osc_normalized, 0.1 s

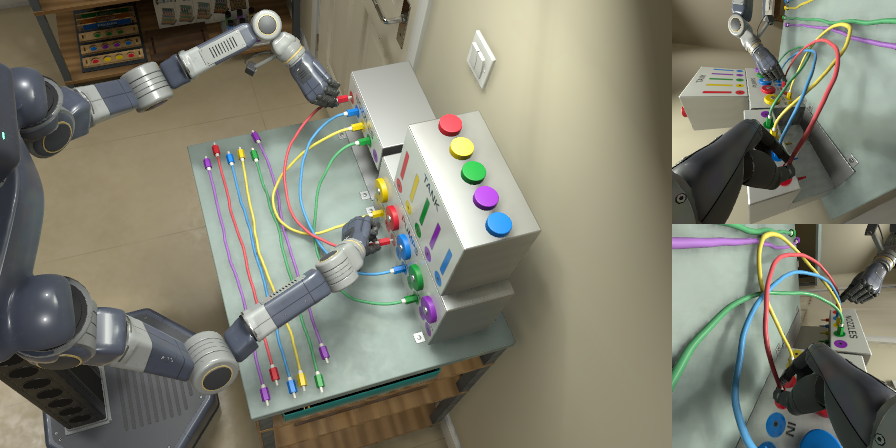R 700 -46 906, 71 -1 -70, 1 100 0, 0, tips 15 37 125, 16 57 126, 6 44 64, -10 42 57, -22 42 52. L 703 302 1011, 69 -1 -72, 1 100 0, 0, tips 15 -37 125, 16 -56 126, 6 -44 64, -10 -42 57, -22 -42 52. Base. Camera 331 -653 2194, 20 46 -87, 95 -30 6

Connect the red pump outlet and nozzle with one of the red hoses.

[0.013, 0.002, 0.004, 0.000, 0.000, 0.000, 1.00, 0.000, 0.000, 0.000, 0.000, 0.000, 0.000, 0.000, 0.000, 0.000, 0.000, 0.000, 0.000, 0.000, 0.000, 0.000, 0.015, -0.001, 0.005, 0.000, 0.000, 0.000, 0.99, 0.000, 0.000, 0.000, 0.000, 0.000, 0.000, 0.000, 0.000, 0.000, 0.000, 0.000, 0.000, 0.000, 0.000, 0.000, 0.000, 0.000, 0.000]
